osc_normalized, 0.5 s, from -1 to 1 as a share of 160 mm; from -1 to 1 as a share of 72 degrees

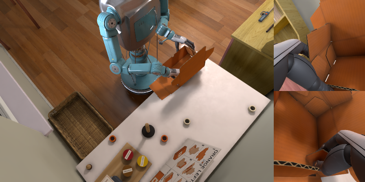R 524 -90 831, 27 10 -96, 61 75 25, 0, tips 13 42 123, 22 53 126, 4 53 124. L 432 82 899, 55 0 -84, -75 -45 -49, 93, tips 15 6 125, 16 -105 123, 4 -100 125. Base. Camera 863 -659 2021, -37 23 -90, 70 71 -11

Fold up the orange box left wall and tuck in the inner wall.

[0.000, 0.000, 0.000, 0.000, 0.000, 0.000, 0.99, 0.000, 0.000, 0.000, 0.000, 0.000, 0.000, 0.000, 0.000, 0.000, 0.001, -0.084, 0.009, 0.003, -0.002, 0.028, -0.62, -0.013, -0.068, 0.012, -0.012, 0.046, 0.012, -0.001, 0.024, 0.002, 0.000, 0.000, 0.000]
